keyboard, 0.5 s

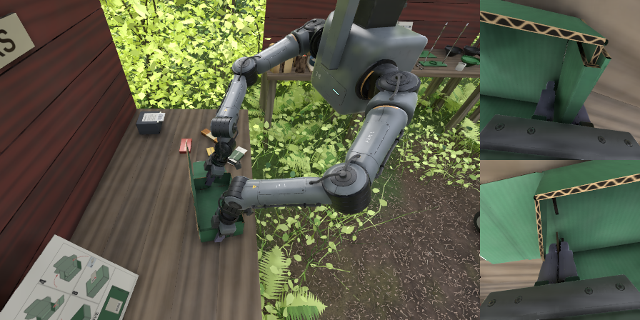R -122 810 657, -38 92 -9, 24 0 -97, 6. L -65 832 416, -29 95 -7, 23 0 -97, 21. Base. Camera 855, 1 72 70, 100 -2 0

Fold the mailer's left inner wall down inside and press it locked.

R> x6 L> a1 r8 k1 e1 j3 x20
